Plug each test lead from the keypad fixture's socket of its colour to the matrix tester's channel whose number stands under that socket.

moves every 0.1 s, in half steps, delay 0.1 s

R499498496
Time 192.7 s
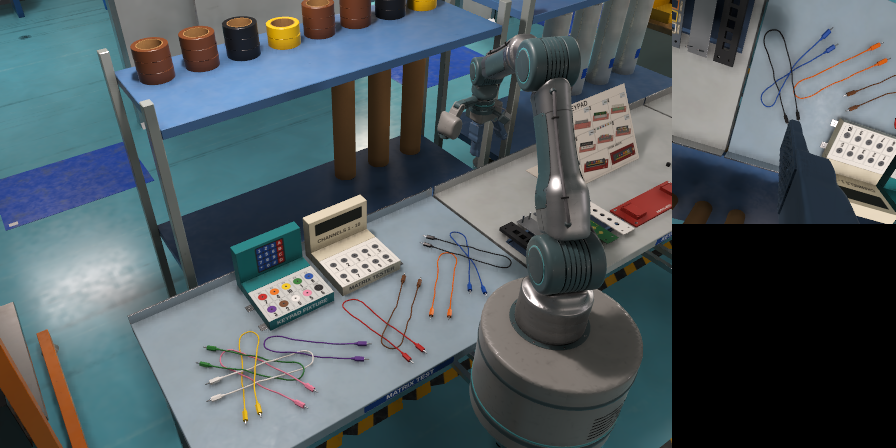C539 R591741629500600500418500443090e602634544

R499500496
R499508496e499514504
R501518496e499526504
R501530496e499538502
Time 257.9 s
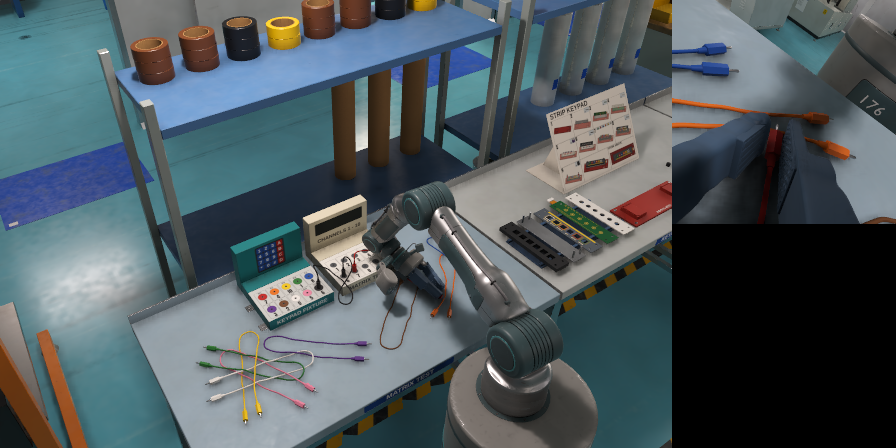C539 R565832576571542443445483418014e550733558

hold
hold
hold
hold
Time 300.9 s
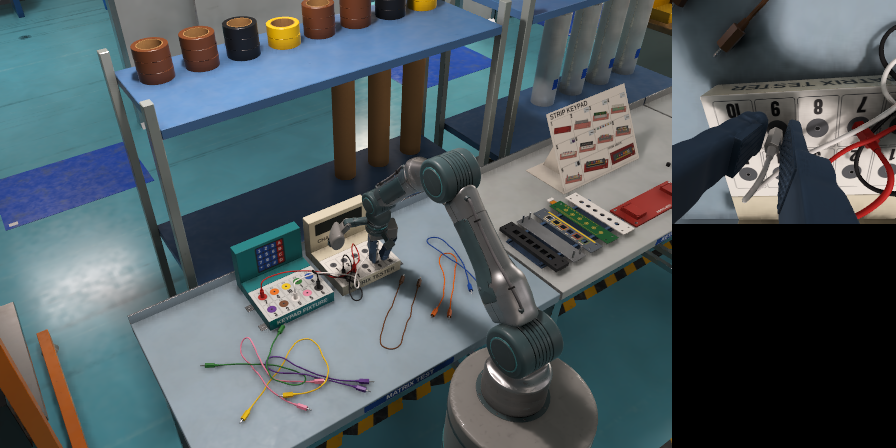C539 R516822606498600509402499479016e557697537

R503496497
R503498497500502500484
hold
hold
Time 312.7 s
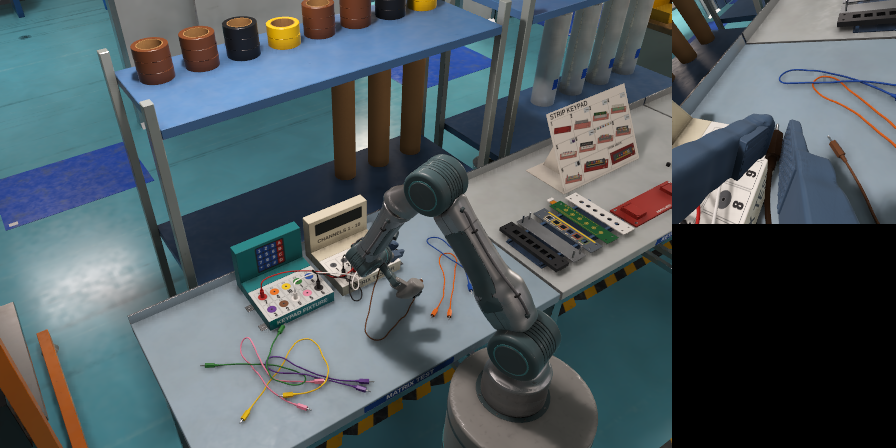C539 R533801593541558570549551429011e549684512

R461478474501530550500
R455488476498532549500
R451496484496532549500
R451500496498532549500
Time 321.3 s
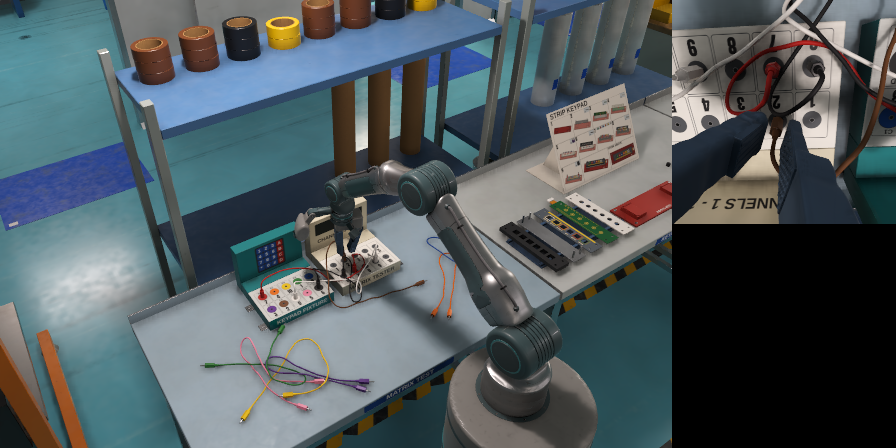C539 R492810607498600506403500474017e547703536

R541446483468450497500
R554472477467448495500
R561488473466448492500
R559494474467448487500
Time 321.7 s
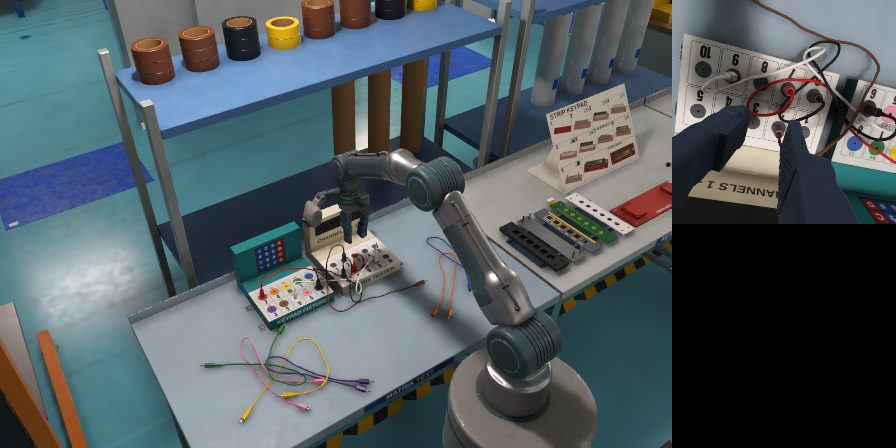C539 R501801603502599484418492443032e550705540

R557498474468448485500
R557498474471448482500
R557498474472448477500
R553496475475450474500
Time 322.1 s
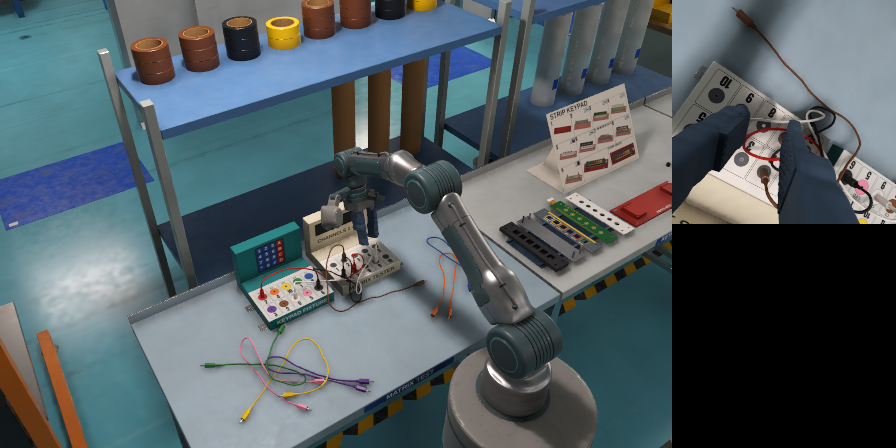C539 R512800599522592468443485419032e548711544

R551502476479450471500
R554502477480450468500
R553508475484448467500
R552512478488448466500
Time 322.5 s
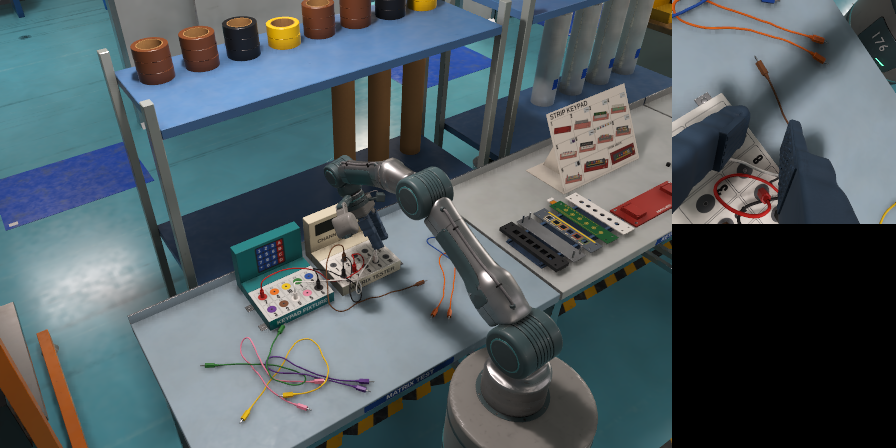C539 R523800594551580468472480406032e543714543

R550520479493448464500
R548528479497450463500
R544536480501450462500
R545542484504450463500
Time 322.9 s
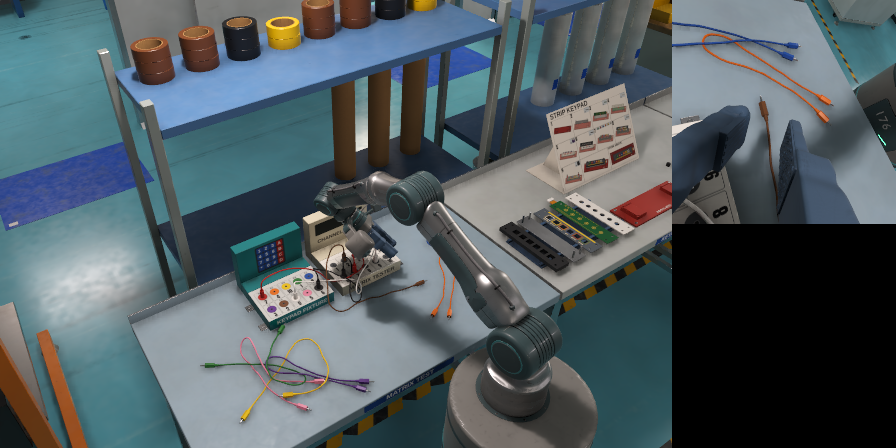C539 R533805590577563489502479402032e536714537

R547550490508448466500
R550556493513450469500
R545554497511462476500
R537548499508474485500
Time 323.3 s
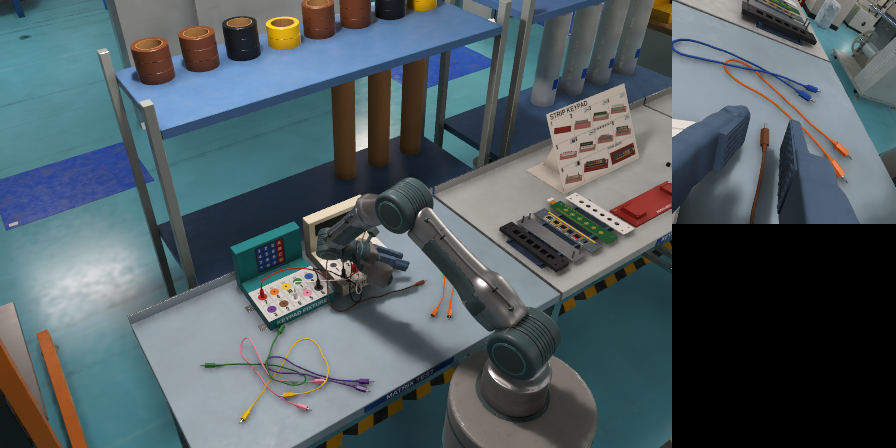C539 R543816589588542522532482407032e530717534

R527534500505486494500
R520520498
R512508498500500500500
hold
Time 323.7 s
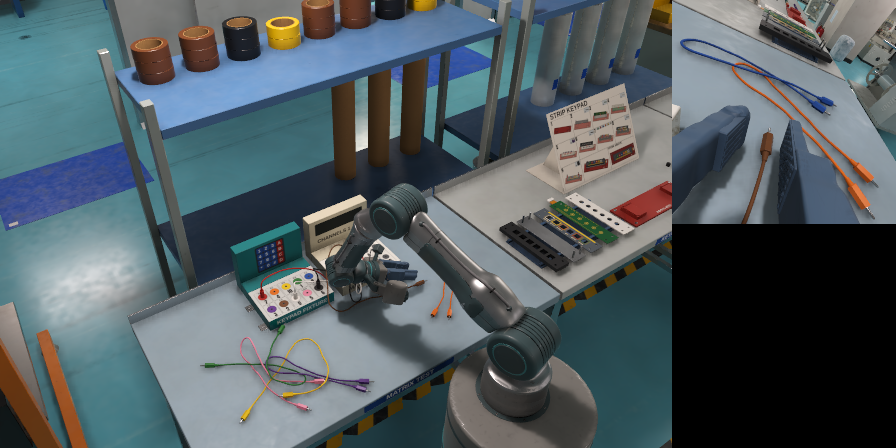C539 R548823589588537531539483410032e529719534

hold
hold
R515516508501494502490
R529532514501488502487
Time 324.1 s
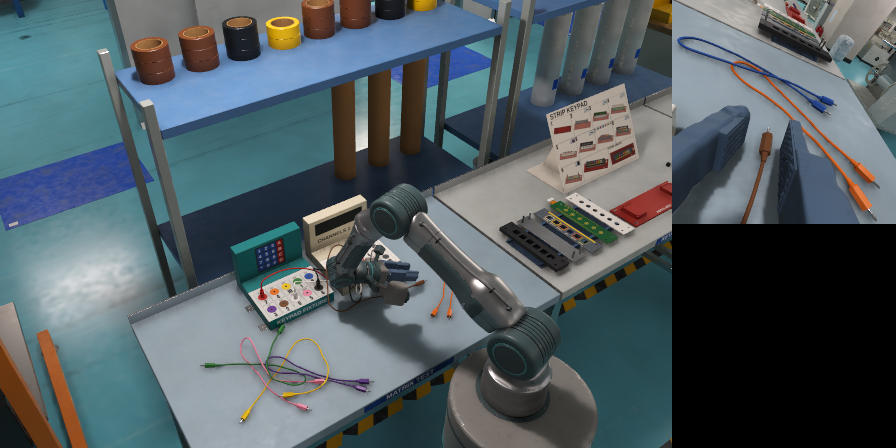C539 R549824590587537532540483410032e529720535

R533536513500490500500
R525528507
R517524501
R515520500
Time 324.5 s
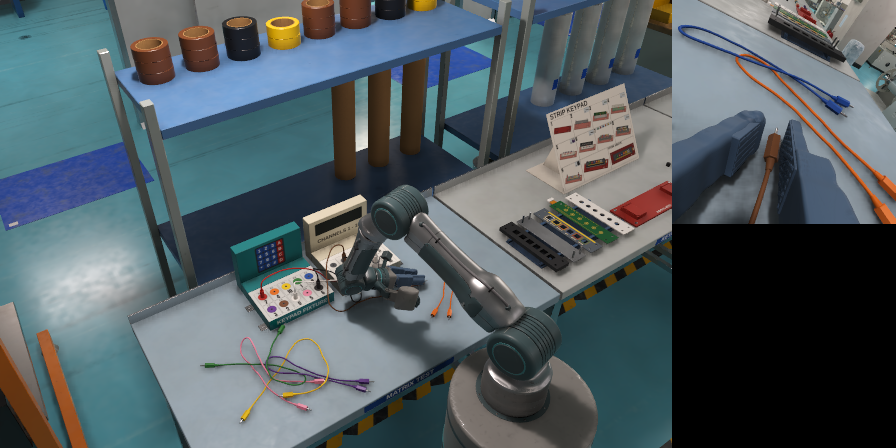C539 R554831592586537536544483412019e530723538

hold
R508508498498500501497
R508508498498500501500
hold
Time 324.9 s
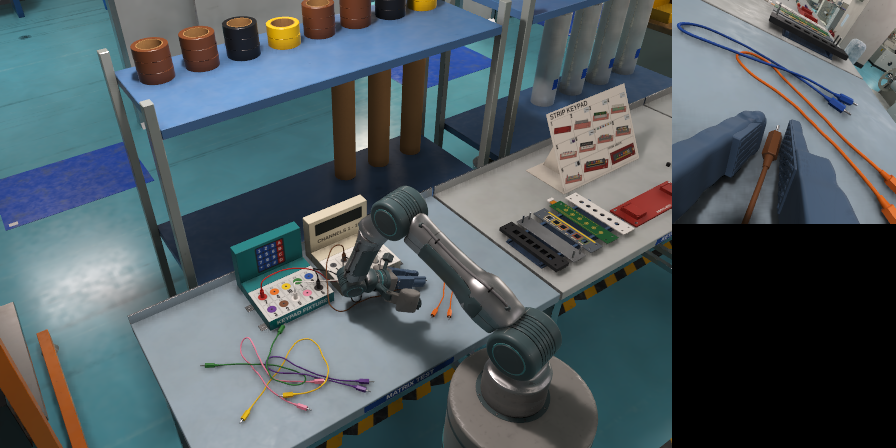C539 R554831592585537537545485412018e530723538

R508508498
R509508495496502499484
hold
hold
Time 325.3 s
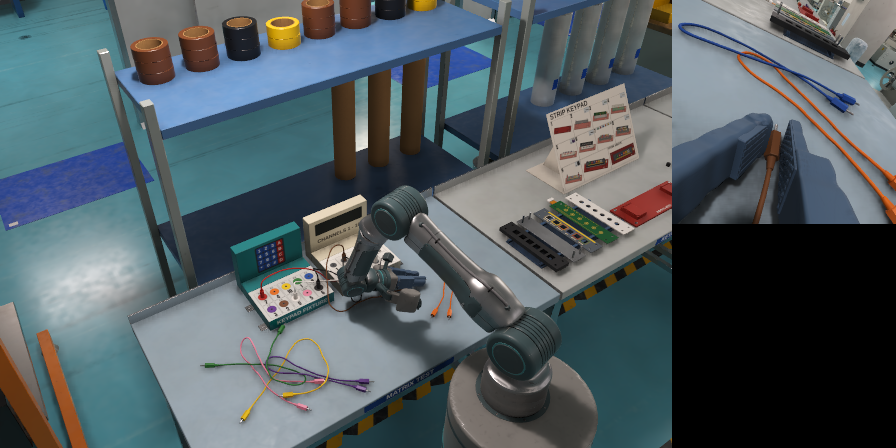C539 R554832592585537537545485412011e530723538

R506506494498500499500
hold
hold
R503486497500500500500
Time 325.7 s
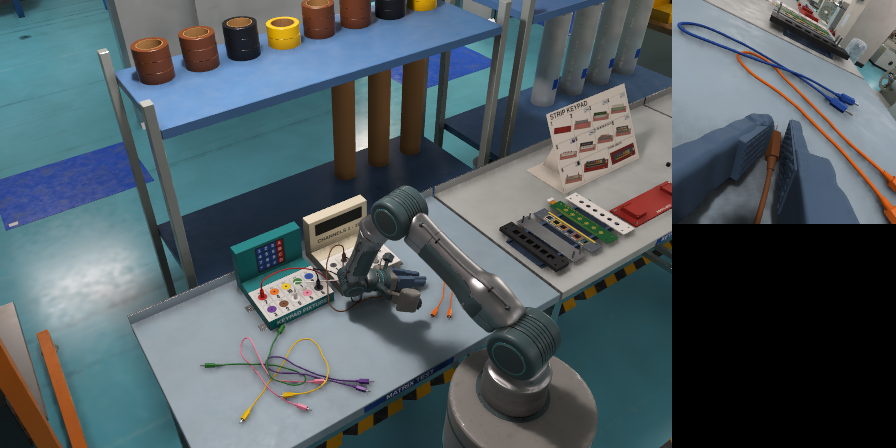C539 R554832592585537537545484412011e530723538

R499462498503502503500
R489434497513504515500
R474416491523508528500
R455414482531510539500
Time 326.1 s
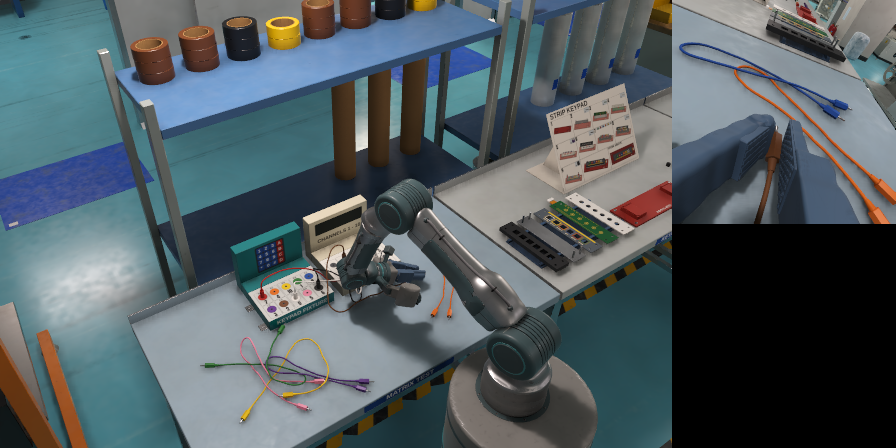C539 R552820592582542538543497410010e534712533

R437420477534512544500
R427432474535514546500
R425442473534514548500
R422454471530516550500
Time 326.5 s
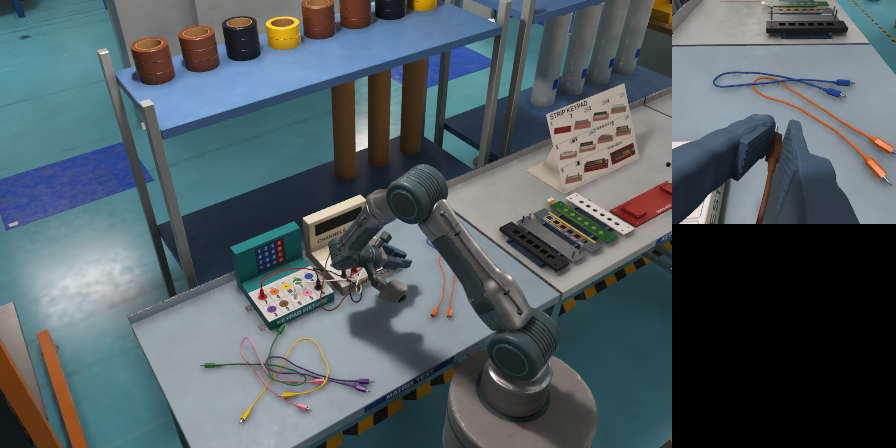C539 R537806586569557544530532410010e539695520

R419464466528518552500
R416474463525520553500
R414480459522520552500
R412486458520522552500
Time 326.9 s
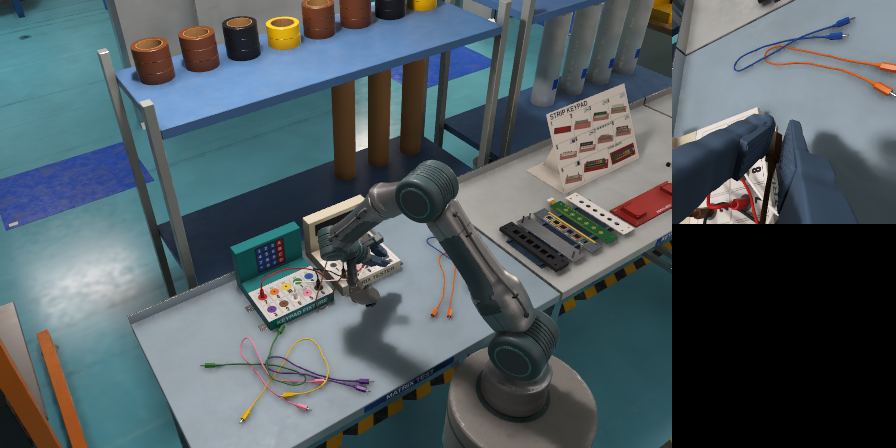C539 R519800579551571548501555417010e542687510

R411492454516526554500
R411498454512528553500
R409500455510528553500
R408500457507530552500
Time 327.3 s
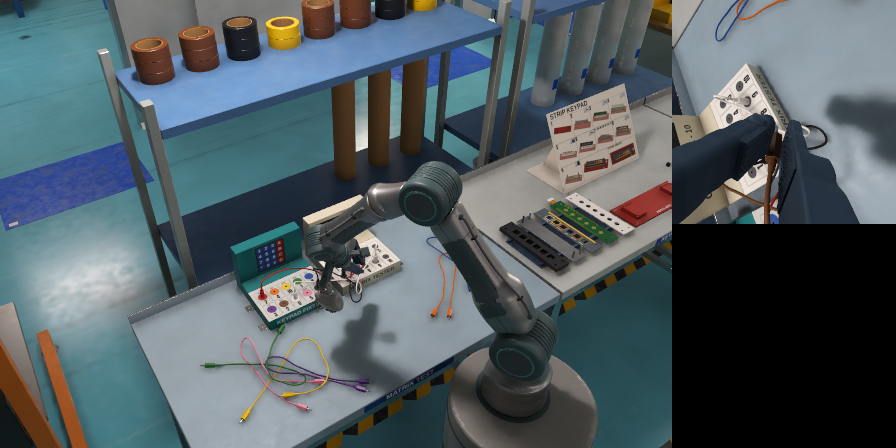C539 R500800569532582548463557427010e542685503

R407500461506532553500
R402500467503534551500
R400500472501534550500
R396500481499536551500
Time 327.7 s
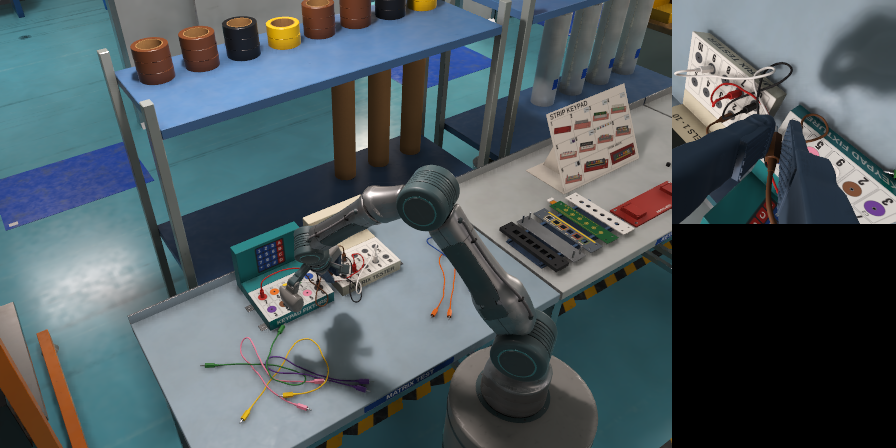C539 R479800562512589545428539442010e539685500

R392500489497536551500
R387502499496536549500
R389510507495536545500
R409540509493532538500
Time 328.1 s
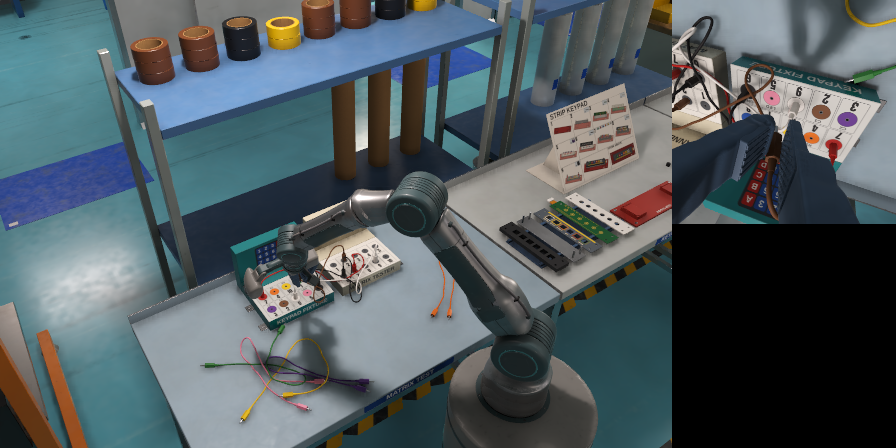C539 R455801560493591541407509464010e533690501

R437568507491528526500
R470576505494516514500
R492564502497506505500
R506544500
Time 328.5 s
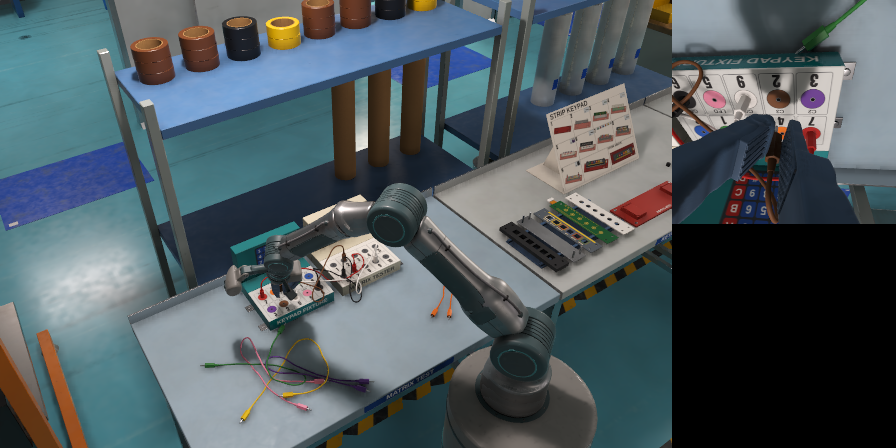C539 R446815561487591539403496477010e525700505

R506526500
R504512499
hold
hold
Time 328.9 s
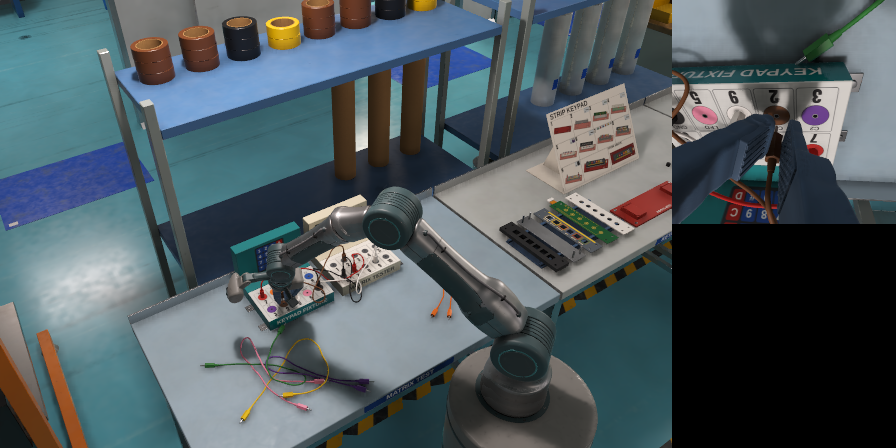C539 R446819561487591539403496477010e523701506

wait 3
R504496501
hold
R504496501
hold
hold
R505500496497500503500
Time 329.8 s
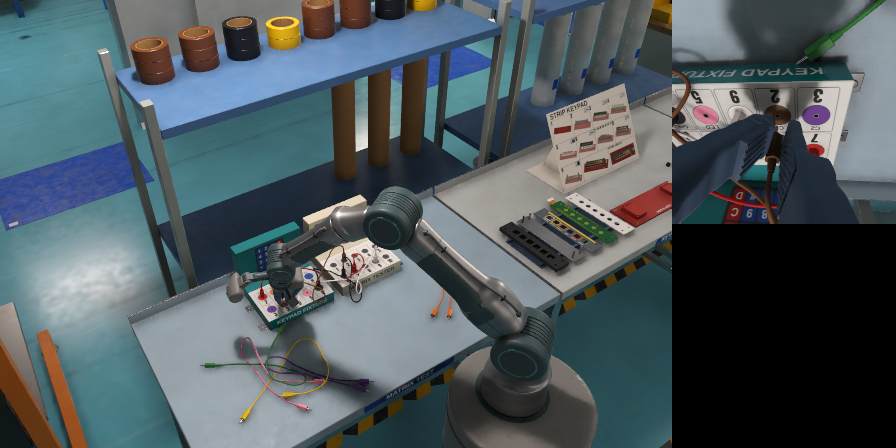C539 R447819562487591539403496477010e524701506

R508502493
R507502496
R503504497498500501500
R502506499
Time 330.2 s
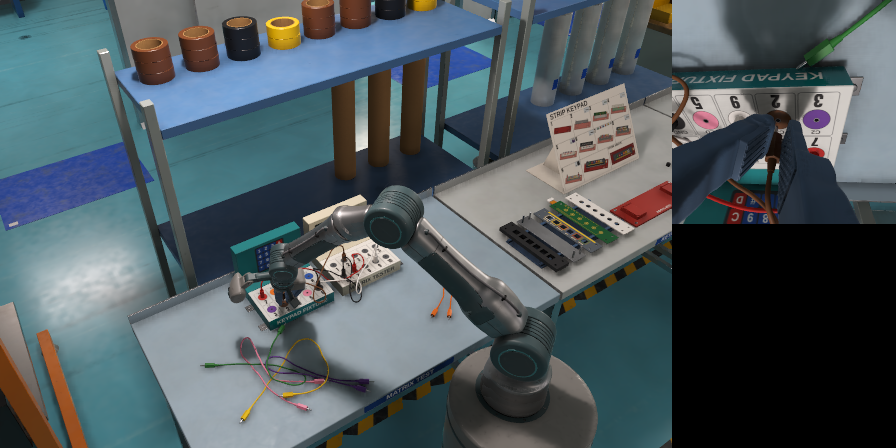C539 R447820561486592537403495477010e524701506

R502504499
R504504499
R504504499
R504504499
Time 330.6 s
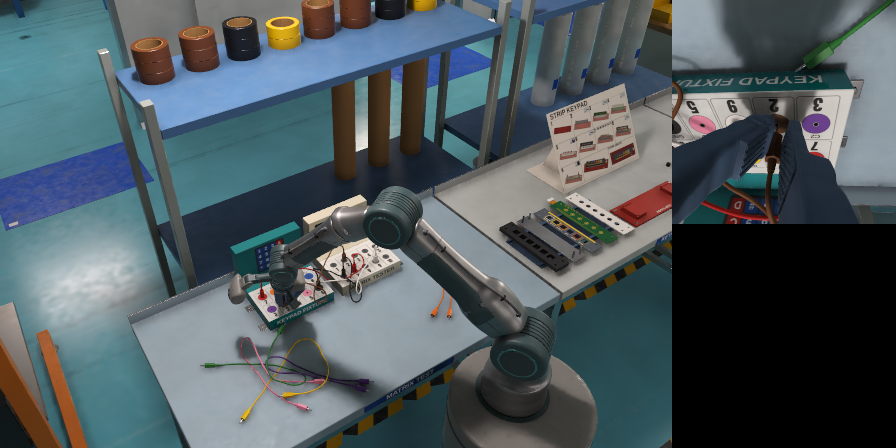C539 R447821561486592536403494477010e524702506

R502504499
hold
hold
hold
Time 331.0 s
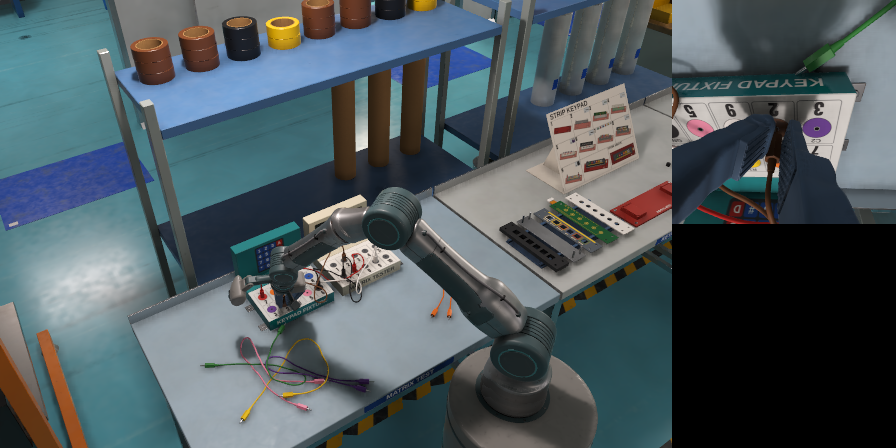C539 R447822561486592537403495477010e523702506

R504508499
R504518499
R502516499
R502508499500500500510
R502502499500500500506
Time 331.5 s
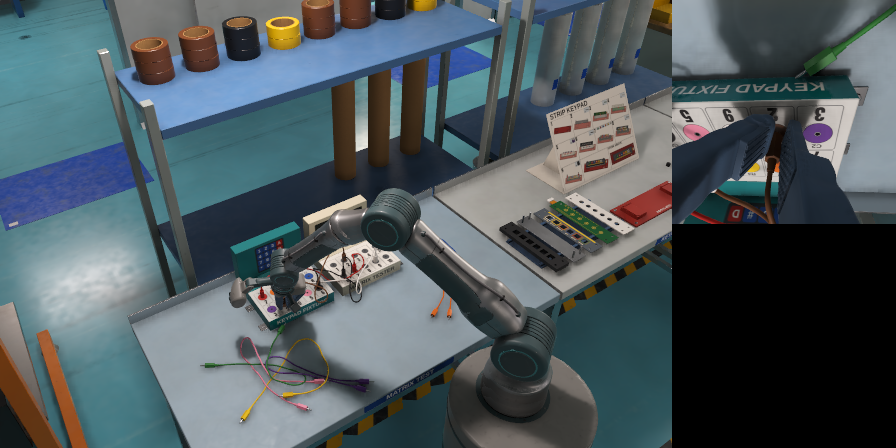C539 R447824561486592537403494477010e522703507

R502496501498500499500
R502492501489502497500
R503490503479502494500
R503488503474502491500
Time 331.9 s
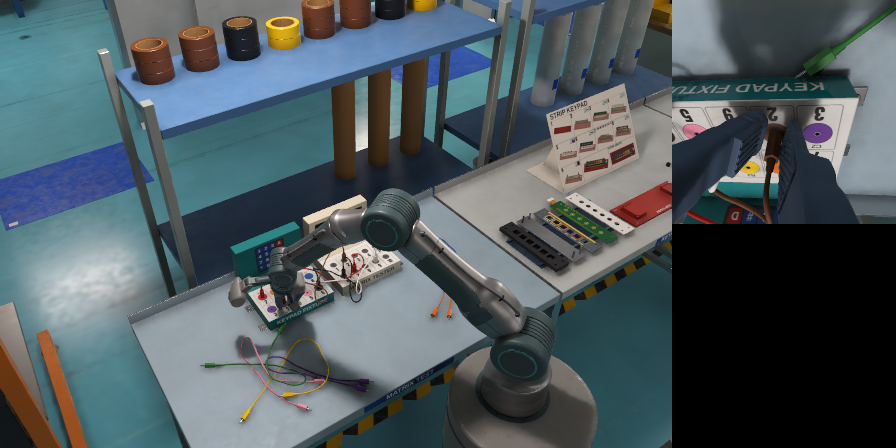C539 R447824561488594532402495478016e523704509

R502490501474500489500
R504492499474500489500
R503494497474502491500
R503496497484502495500
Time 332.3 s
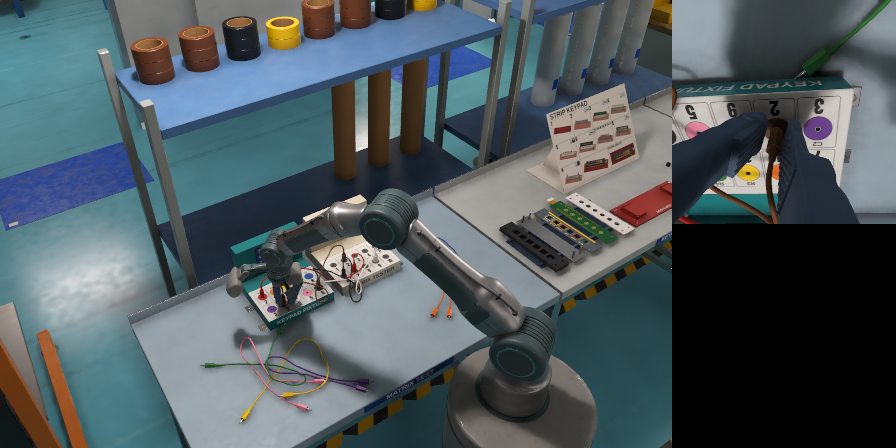C539 R447822561496599514402499479016e521709514

R504496499493500498500
hold
R504498499500500500484
hold
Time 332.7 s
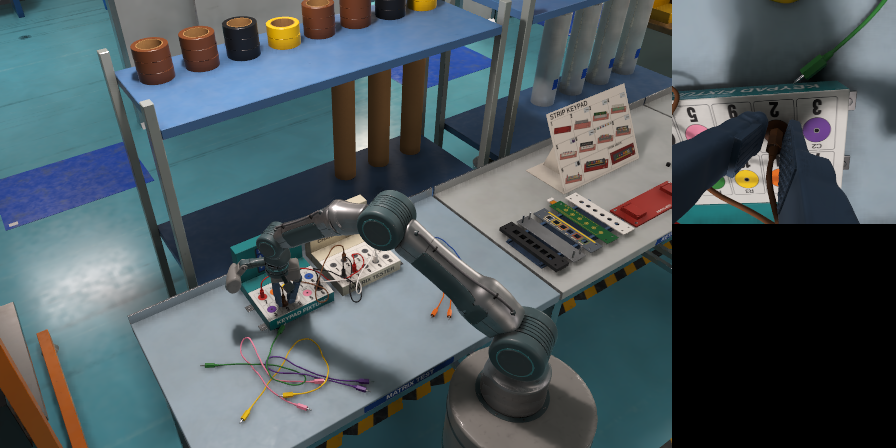C539 R447822561498600508402500479016e521710515

hold
hold
hold
hold
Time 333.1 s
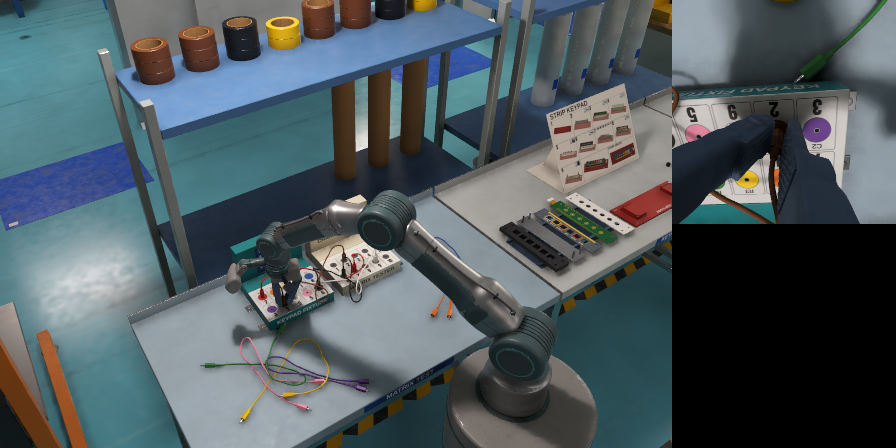C539 R447822561498600509402500480010e521710515

hold
R504510499
R504522499
R504532499
R504538499
R504540499
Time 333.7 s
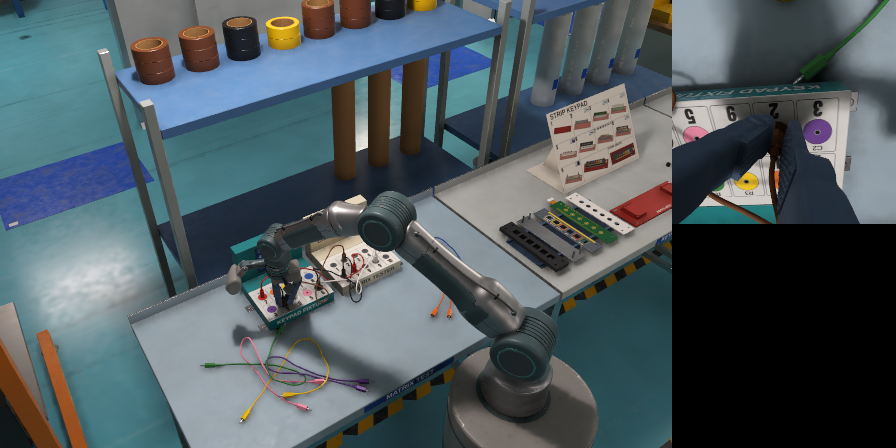C539 R447823561497599510402499480010e520711515

R504538499
R504524499
R504510499
R504506499
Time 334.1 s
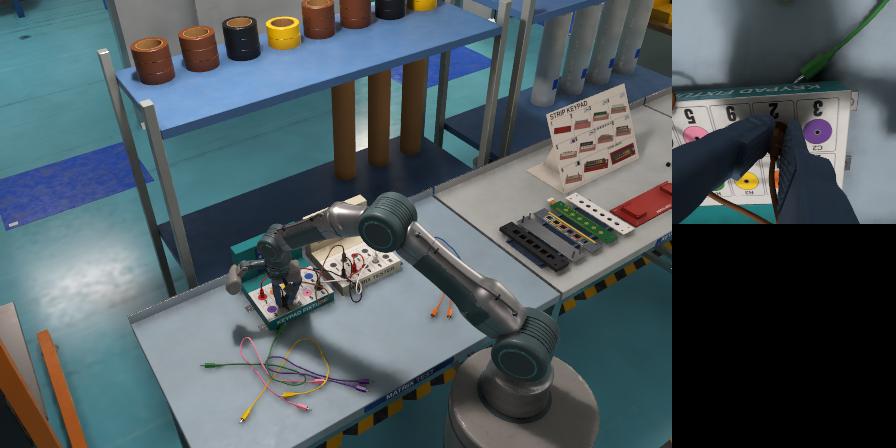C539 R447823561497599510402499480010e521711515

hold
hold
R502500499
R502496499501500502510
R502496499501500502507
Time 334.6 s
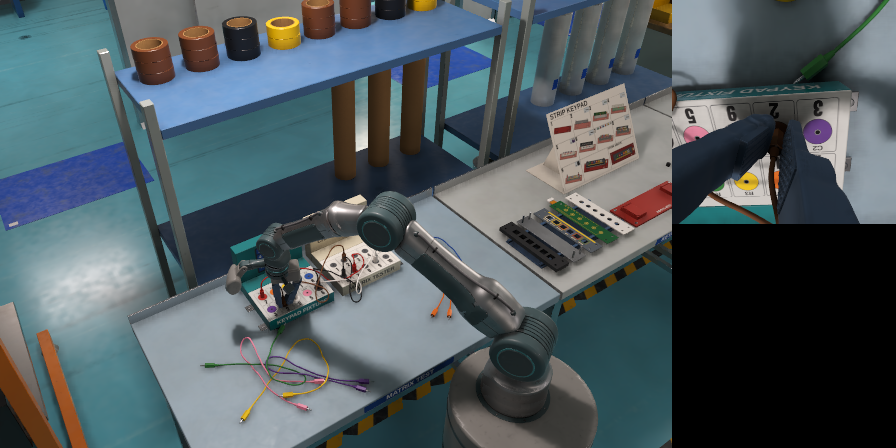C539 R447823561498600509402500480010e521711515

hold
hold
hold
R502494499
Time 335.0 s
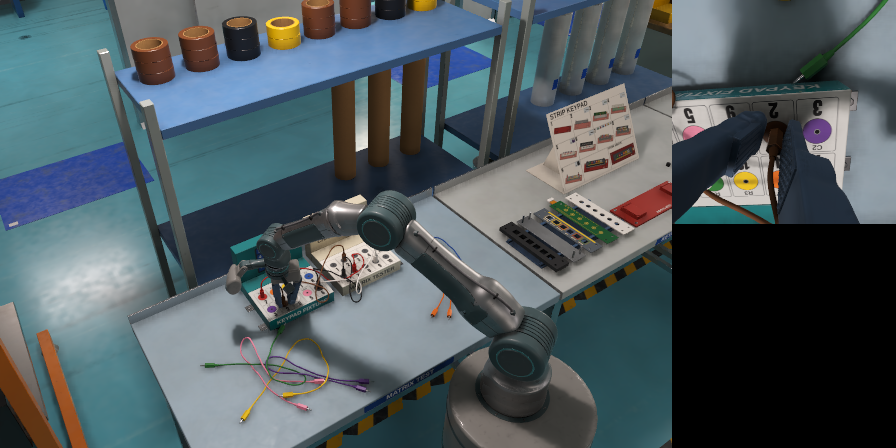C539 R447823561497600509402499480017e521710515

R502492499
R502478499
R502458499
R506426500498500501500
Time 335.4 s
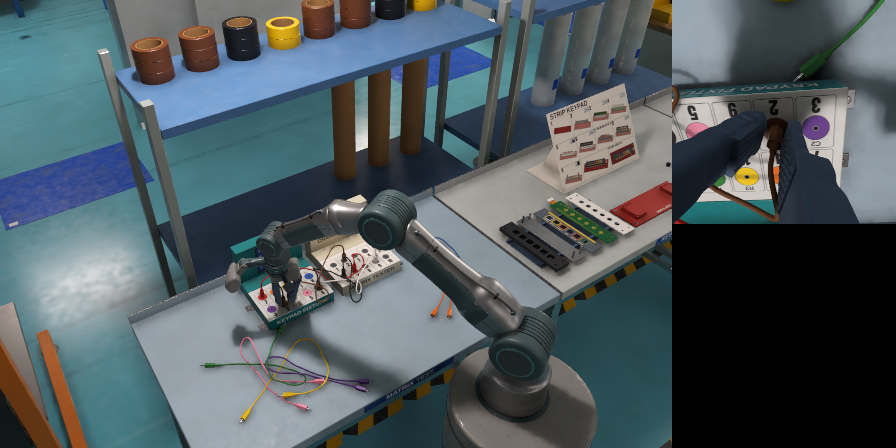C539 R447819561497600509402499480017e522709514

R520406502496498501515
R553410511490494501500
R589430517482492501500
R614458524477492501500
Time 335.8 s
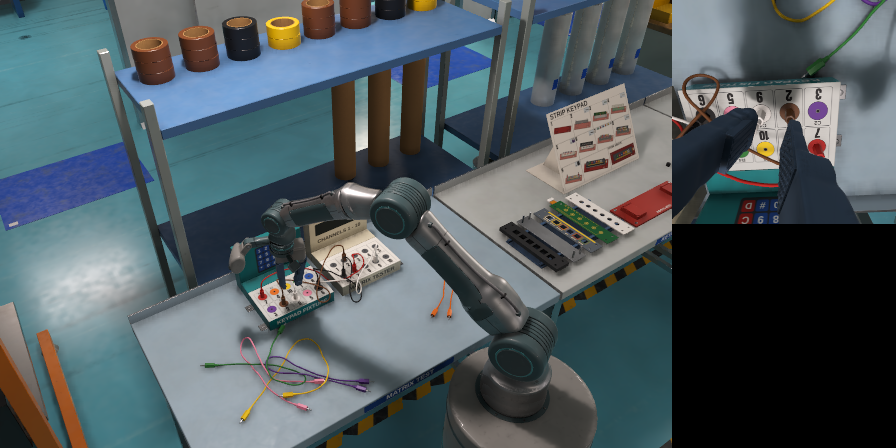C539 R457802563496600502403497476032e532698514

R623480525475490501500
R627494524473488500500
R628496524473488500500
R628496524470490499500
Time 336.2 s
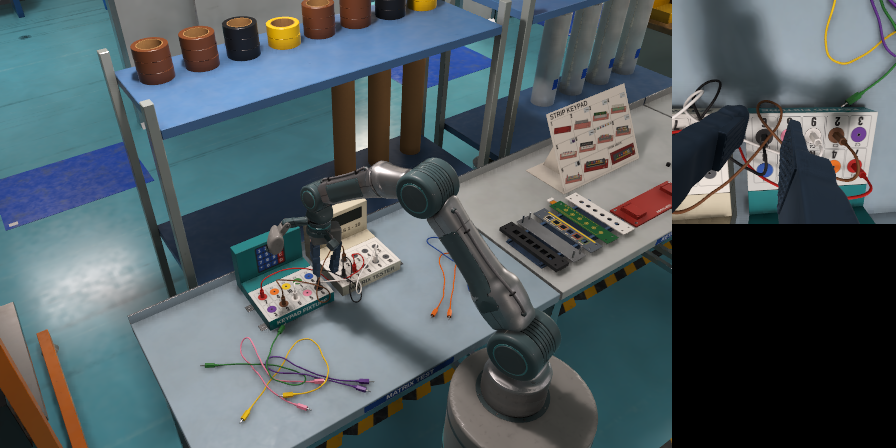C539 R482799568495599484405491470032e546691521

R629496526470490497500
R627498526469488495500
R629498526467488495500
R629498526467488495500
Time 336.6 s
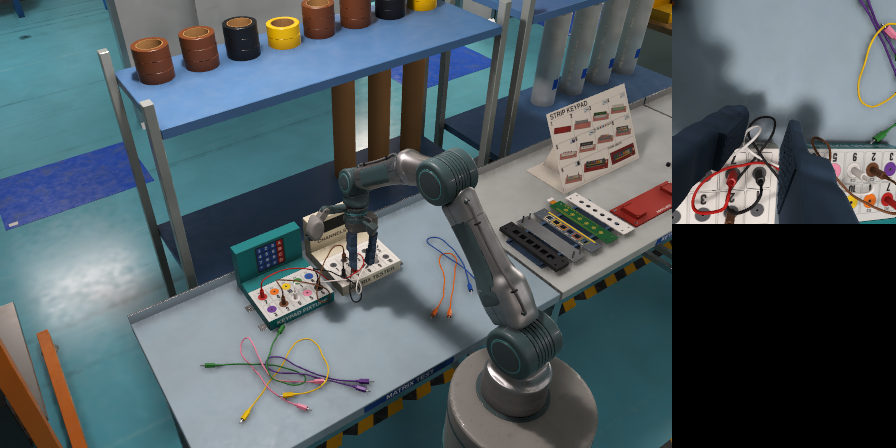C539 R508799574499593462408485465032e556692530

R629498526467490493500
R629498526468490491500
R629500526467490489500
R629502526467490489500
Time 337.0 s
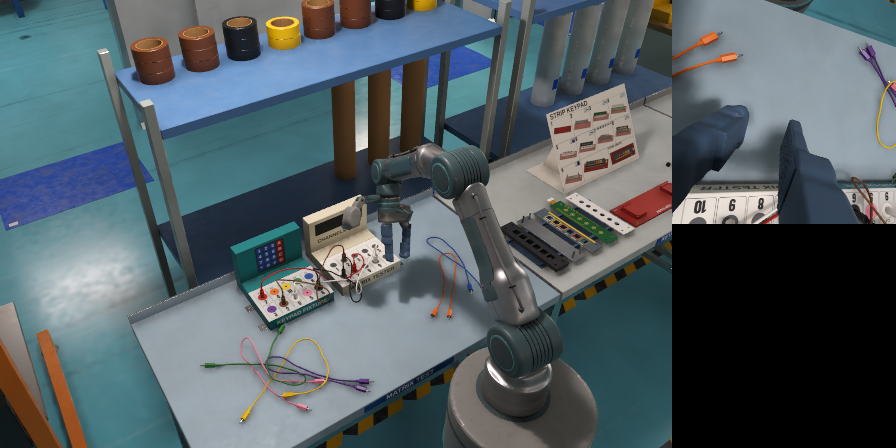C539 R534798580506582442410480462032e565698542

R629506526467490489500
R628510524469490488500
R627514524471492486500
R625518525474492485500
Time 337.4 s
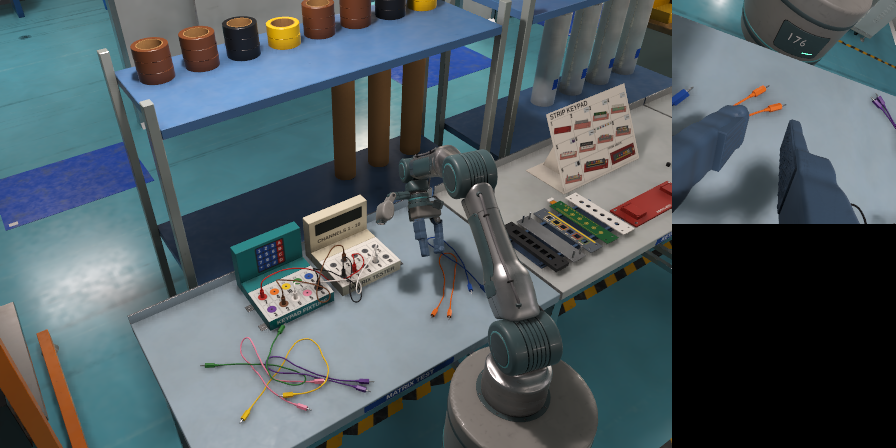C539 R561800586515566427410478462032e573709554

R625524525474492485500
R623532521477492486500
R618544516479494486500
R606556503481494487500
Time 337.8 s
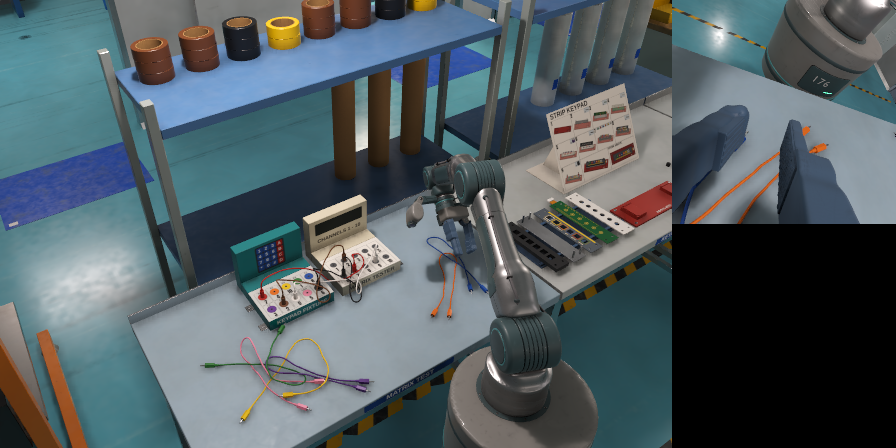C539 R586807591523551417410479462032e583723564

R586564488484494488500
R553560475489496491500
R522552470493496492500
R506538473
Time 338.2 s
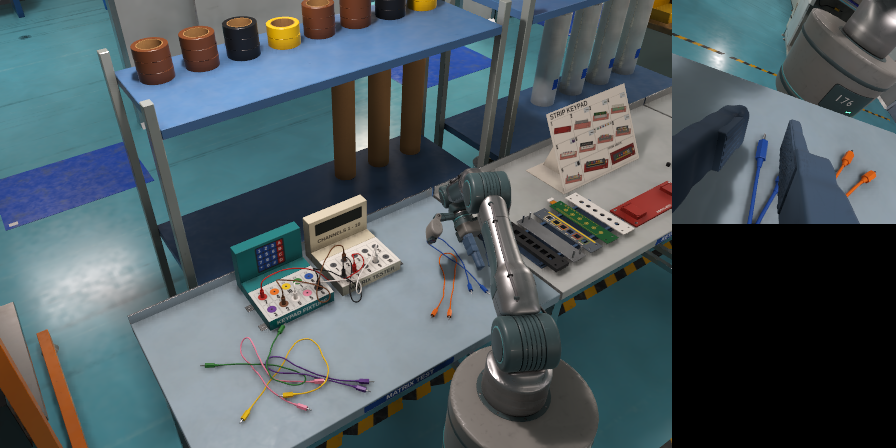C539 R598819587528542414410481462032e587733569

R500526479
R501512489
hold
hold
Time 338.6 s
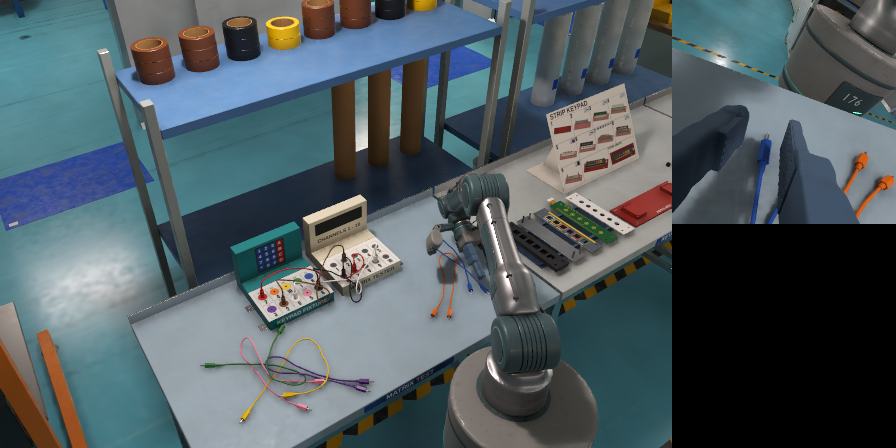C539 R599823585529542414410482461032e587734569

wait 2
R499496496
R496498495
R496498495
hold
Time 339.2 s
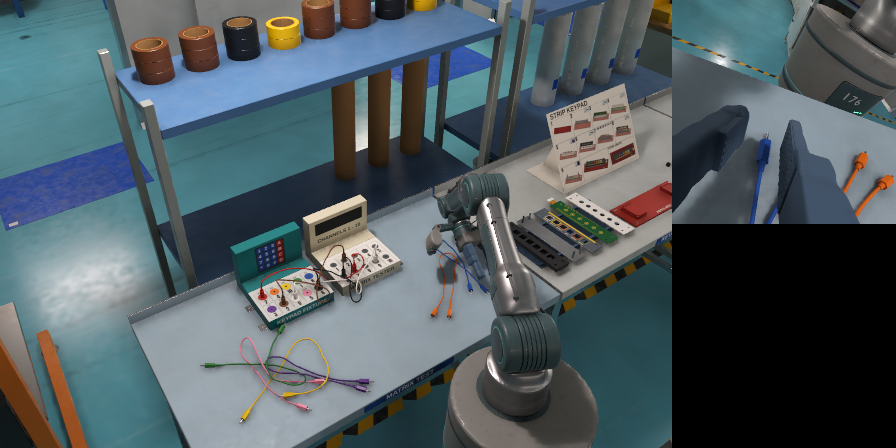C539 R598823585529542414410482461032e587734569

hold
R505516494500494500489
R509534489500488500486
R507536483500490500500
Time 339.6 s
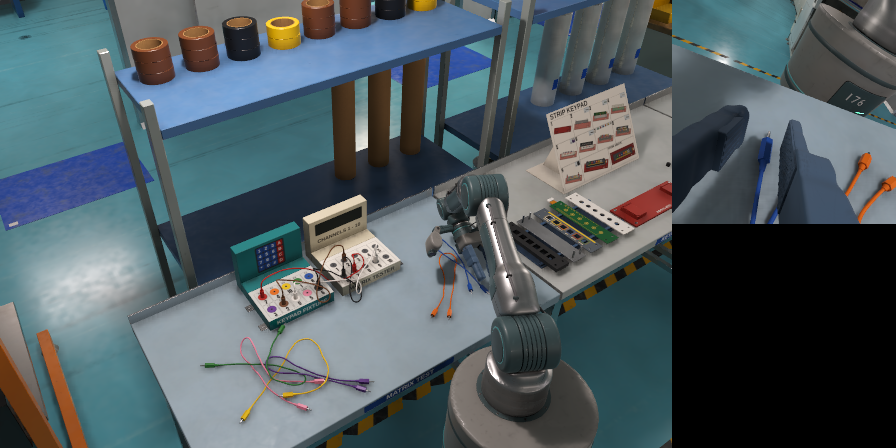C539 R599827584533541415411482457019e586736569

R505528482
R503522482
R502518487
R500510492
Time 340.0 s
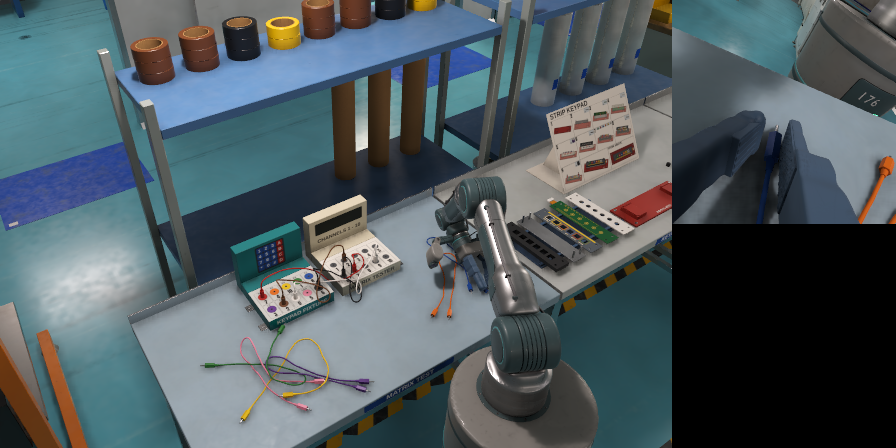C539 R600831582534541416412483456018e585737570

R498508492501500502497
R498506492499500502500
hold
hold
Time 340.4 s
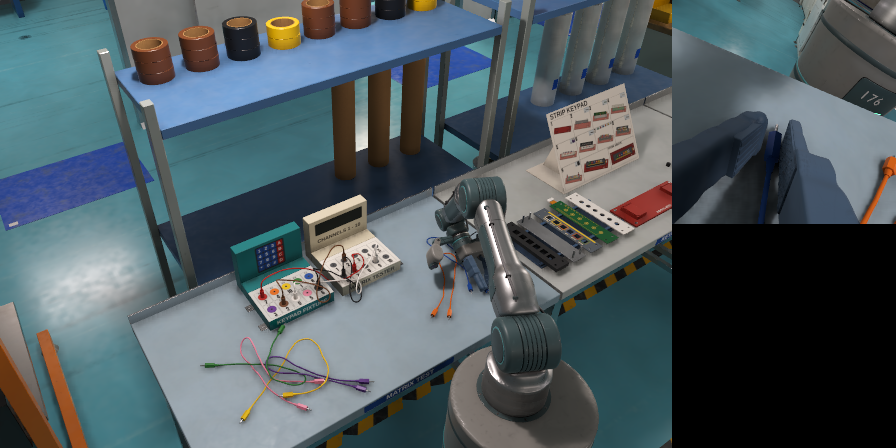C539 R600832582535541416412483455016e585737570

R495506491499500502484
hold
hold
hold
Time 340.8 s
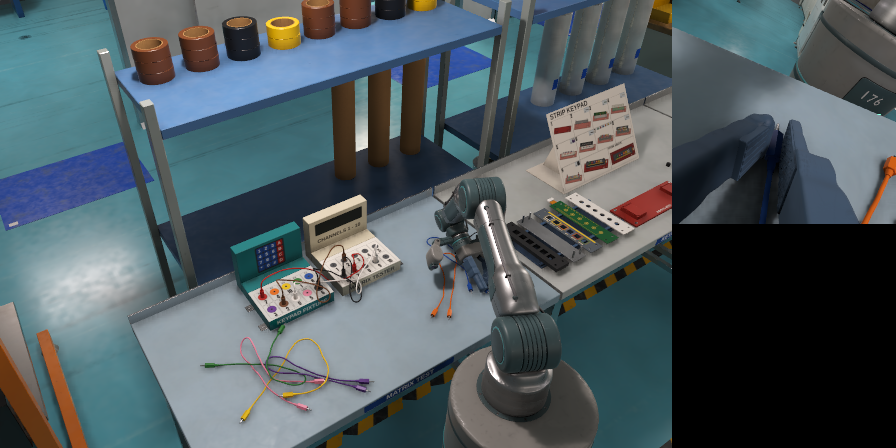C539 R600832581535541416412483455011e585737570

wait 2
R498484494
R497460497
R487428500501502504500
R471410500505504503500
